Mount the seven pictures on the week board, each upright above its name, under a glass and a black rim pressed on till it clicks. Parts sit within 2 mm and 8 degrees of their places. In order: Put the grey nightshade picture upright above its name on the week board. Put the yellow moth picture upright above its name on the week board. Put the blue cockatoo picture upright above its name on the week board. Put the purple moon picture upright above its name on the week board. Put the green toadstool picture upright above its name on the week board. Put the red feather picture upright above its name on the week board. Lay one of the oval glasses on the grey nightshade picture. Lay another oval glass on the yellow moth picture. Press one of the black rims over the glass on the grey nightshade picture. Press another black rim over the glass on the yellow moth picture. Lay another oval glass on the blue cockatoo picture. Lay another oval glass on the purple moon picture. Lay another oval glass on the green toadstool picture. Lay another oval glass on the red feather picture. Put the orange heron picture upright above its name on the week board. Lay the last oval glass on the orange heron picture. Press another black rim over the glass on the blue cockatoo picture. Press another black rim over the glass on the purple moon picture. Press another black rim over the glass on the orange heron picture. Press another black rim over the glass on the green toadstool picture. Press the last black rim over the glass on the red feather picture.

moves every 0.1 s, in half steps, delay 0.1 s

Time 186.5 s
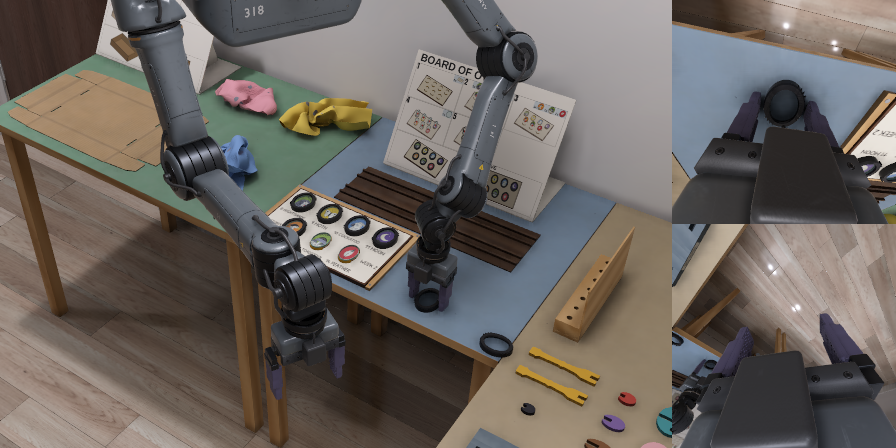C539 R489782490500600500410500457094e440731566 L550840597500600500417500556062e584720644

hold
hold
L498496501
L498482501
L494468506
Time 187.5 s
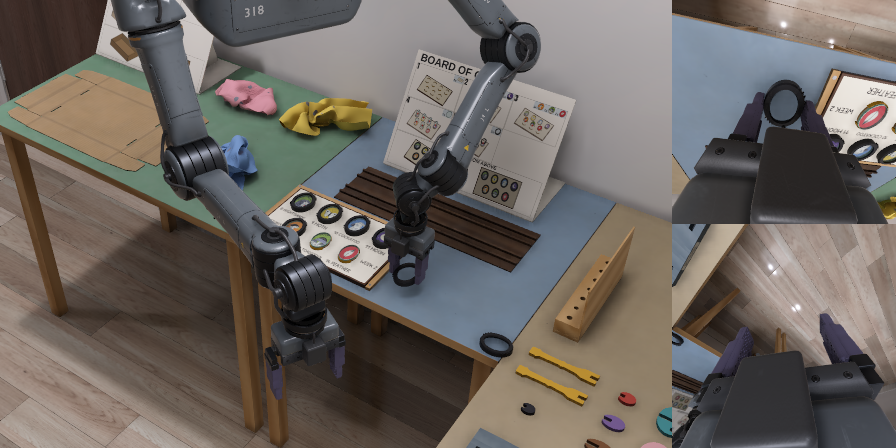C539 R489782490500600500410500457094e440730566 L535830608500600500417500556053e587718651

L398492578e472518523
L398496578e470522516
L400500577500498500500e465524509
L405504574e460526498
L412508569
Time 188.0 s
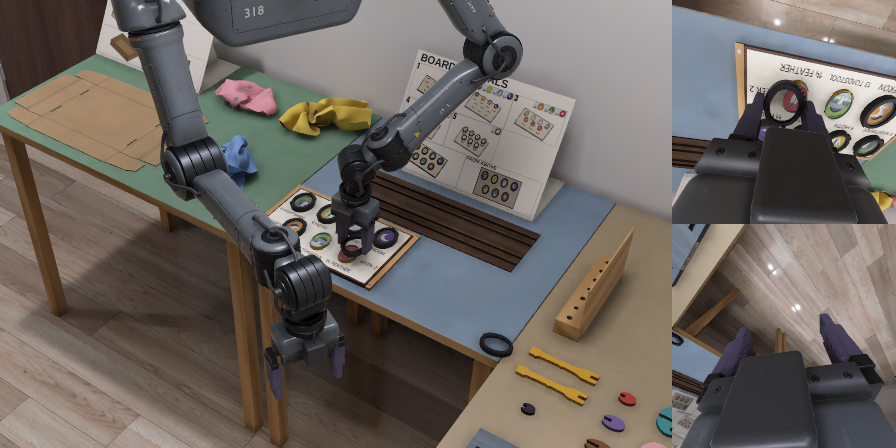C539 R489782490500600500410500457094e440731566 L508828629500600500417500555053e579723657

L427512556
L442514546
L464518529
L481518515
L494514506
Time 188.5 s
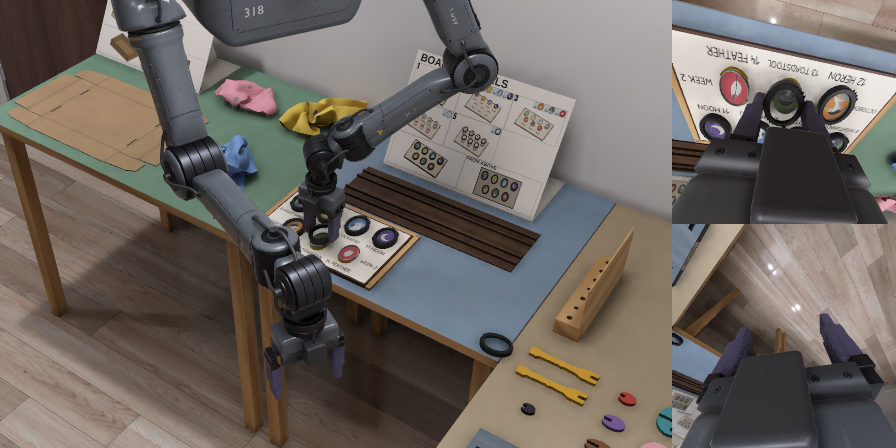C539 R489782490500600500410500457094e440730566 L492833642500600500417500556053e568729655

hold
L500502500
hold
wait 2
L499506498
L499512498
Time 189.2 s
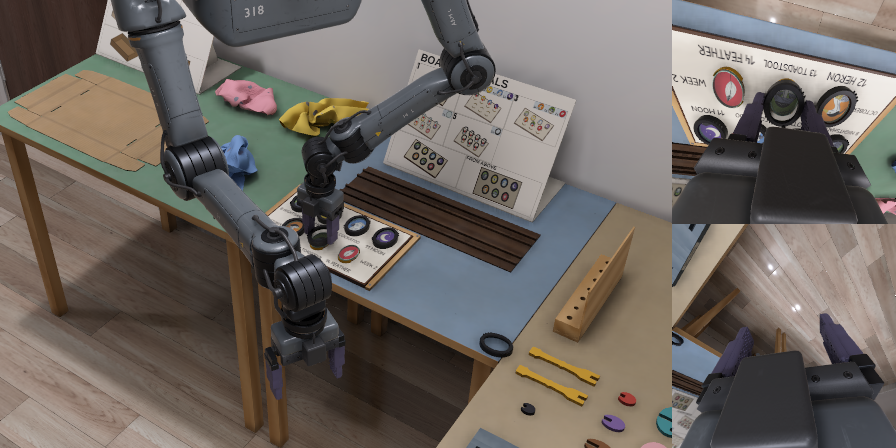C539 R489782490500600500410500457094e440731566 L491834642500600500417500556053e567730655

L498514501
L501516502
L500514500
L499512498
L500512500
